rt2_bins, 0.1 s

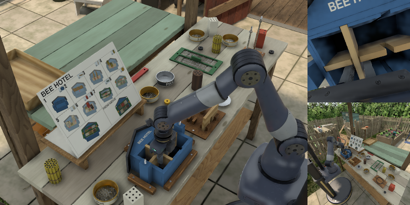R 460 225 68, 0 -1 -100, -5 -100 1, 24. Base. Camera 36 963 1139, 39 -62 -67, -85 -53 0

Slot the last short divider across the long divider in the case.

0 128 128 130 128 128 128 199 128 128 128
